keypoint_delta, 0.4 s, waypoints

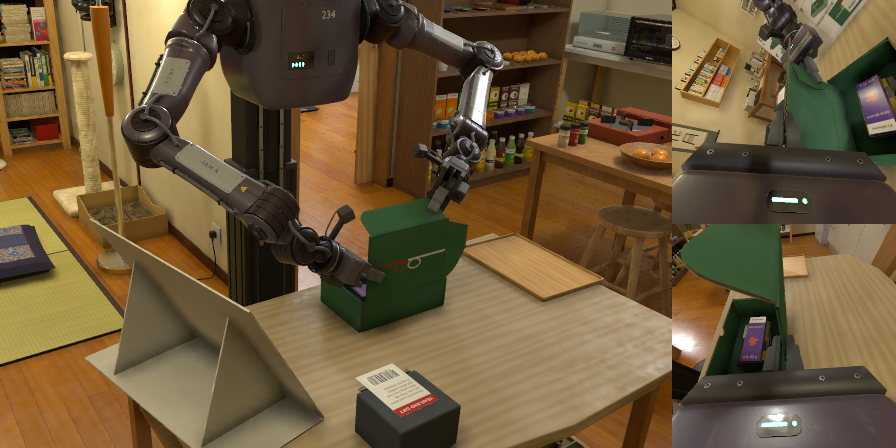R 97 612 1171, 72 50 48, 56 0 -83, 7. L 210 515 1270, -41 27 -87, -26 88 39, 2. Base. Camera 1494, 1 40 92, 100 -3 0

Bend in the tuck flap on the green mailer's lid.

R500500501502500496497500504 L493530508514458482506462494 B500500500
